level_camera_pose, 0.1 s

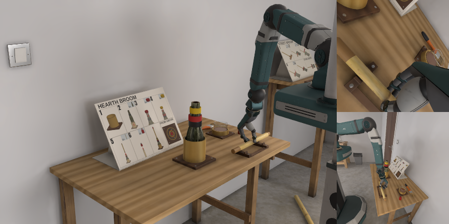R 390 668 1667, 38 91 -17, -66 39 64, 17, tips 15 28 125, 21 60 126, 4 61 125. Base. Camera 719, 0 30 95, 100 0 0
R597667667538591483434539564017t500500500i500500500m500500500 B500500500

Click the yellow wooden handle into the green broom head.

R594656666538593494428533562002t502520494i499487495m500494498
